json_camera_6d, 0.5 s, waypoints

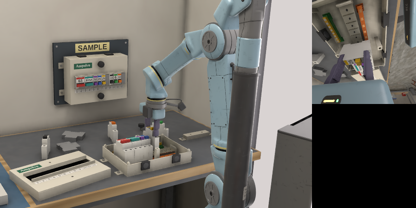R -3 95 1497, -3 96 28, 52 25 -81, 44. Base. Camera 621, 4 -96 -28
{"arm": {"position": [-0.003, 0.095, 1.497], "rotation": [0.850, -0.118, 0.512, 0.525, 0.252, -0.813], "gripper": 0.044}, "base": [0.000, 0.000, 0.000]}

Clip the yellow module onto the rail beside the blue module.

{"arm": {"position": [-0.005, 0.104, 1.499], "rotation": [0.846, -0.117, 0.520, 0.531, 0.260, -0.806], "gripper": 0.034}, "base": [0.000, 0.000, 0.000]}
